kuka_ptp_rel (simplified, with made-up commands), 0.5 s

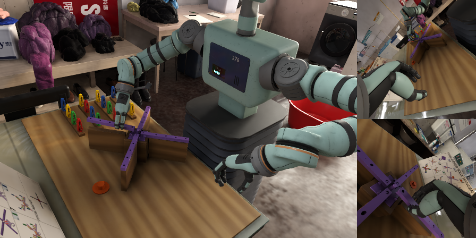R joints 40 44 -31 121 76 -94 40, 462 -128 136, 7 -6 -100, 71 71 1, 11, tips 13 27 104, 18 51 105, 4 50 105. L joints 55 102 -53 110 149 -65 -40, 417 336 227, 0 0 -100, -34 94 0, 31, tips 12 -18 104, 18 -61 105, 4 -62 105. Torso joints 245. Base. Camera 831 577 703, -56 -62 -55, -78 62 9

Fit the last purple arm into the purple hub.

R: PTP_REL {A1 -1.04, A2 -0.49, A3 -0.60, A4 0.84, A5 -2.50, A6 1.65, A7 -3.68}
R: GRIP(0.0)
